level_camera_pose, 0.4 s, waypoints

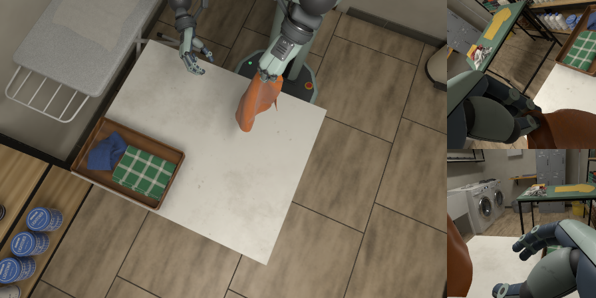R -59 826 492, 68 52 -51, -53 -13 -84, 41, tips 12 12 105, 20 66 105, 5 66 105, -8 34 55. L 95 638 354, -3 100 2, 63 0 78, 0, tips 14 -34 104, 23 -41 105, 5 -40 107, -8 -36 47. Base. Camera 1065, -1 96 27, 100 1 0
R485706373568552449447487416041t500500500i500500500m500500500r500500500 L524660339497600502563500578000t500500500i500500500m500500500r500500500 B500500500

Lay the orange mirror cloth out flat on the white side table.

R487717367577544454451495413041 L515658337490599497591510541000t501479491i494510495m498512492
